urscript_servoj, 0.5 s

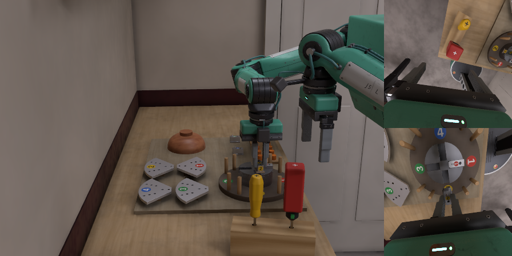R joints 74 0 -82 91 -106 98 0, 488 139 121, 1 0 -100, -100 2 -1, 16. L joints 49 74 -27 123 94 -115 44, 430 419 276, 0 0 -100, 0 -100 0, 110. Torso joints 692. Base. Camera 743 1322 635, -5 -95 -32, -100 6 -2
servoj([1.2989, 0.0026, -1.4356, 1.5912, -1.8511, 1.7064, -0.0030]) # right
rq_move(219) # right
servoj([0.8549, 1.2925, -0.4627, 2.1467, 1.6388, -2.0133, 0.7656]) # left
rq_move(0) # left
set_torso([0.692])
set_base([0.000, 0.000, 0.0000])

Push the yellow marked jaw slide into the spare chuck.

servoj([1.2551, -0.0075, -1.4745, 1.5565, -1.8976, 1.6544, 0.0238]) # right
rq_move(255) # right
servoj([0.8541, 1.2931, -0.4623, 2.1468, 1.6396, -2.0121, 0.7652]) # left
set_base([0.000, 0.000, 0.0004])
